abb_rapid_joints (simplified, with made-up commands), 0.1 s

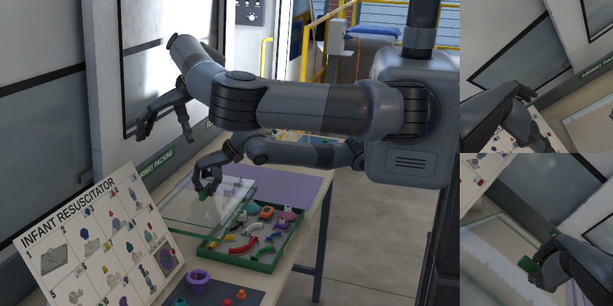R joints 5 24 -30 112 -4 -71 43, 546 -165 966, 8 0 -100, 99 -7 8, 10, tips 17 34 123, 25 60 124, 6 60 125, -13 42 58. L joints 85 44 -68 89 -119 77 -115, 607 -8 1181, 0 0 -100, -100 0 0, 96, tips 17 13 122, 29 -106 123, 6 -107 125, -18 -107 121. Torso joints 800. Camera 185 1162 1624, 20 -91 -37, -97 -23 3
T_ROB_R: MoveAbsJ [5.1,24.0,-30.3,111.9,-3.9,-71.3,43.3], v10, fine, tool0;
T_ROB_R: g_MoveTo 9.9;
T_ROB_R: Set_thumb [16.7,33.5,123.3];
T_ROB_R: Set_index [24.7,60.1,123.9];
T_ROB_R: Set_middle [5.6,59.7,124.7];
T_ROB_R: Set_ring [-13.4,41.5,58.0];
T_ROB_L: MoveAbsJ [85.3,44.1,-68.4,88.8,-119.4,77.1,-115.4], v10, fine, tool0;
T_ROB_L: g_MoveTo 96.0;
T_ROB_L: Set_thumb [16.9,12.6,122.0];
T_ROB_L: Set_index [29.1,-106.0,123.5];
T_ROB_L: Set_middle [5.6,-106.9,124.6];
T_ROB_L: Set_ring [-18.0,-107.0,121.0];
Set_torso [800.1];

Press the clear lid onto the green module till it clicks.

T_ROB_R: MoveAbsJ [-3.1,25.1,-33.1,121.1,-9.7,-74.1,46.5], v400, fine, tool0;
T_ROB_R: g_MoveTo 0.0;
T_ROB_R: Set_thumb [20.9,64.3,109.5];
T_ROB_R: Set_index [23.8,45.9,118.3];
T_ROB_R: Set_middle [5.6,44.1,116.7];
T_ROB_R: Set_ring [-13.3,41.9,57.1];
T_ROB_L: MoveAbsJ [85.3,44.2,-68.3,89.1,-119.4,77.3,-115.3], v20, fine, tool0;
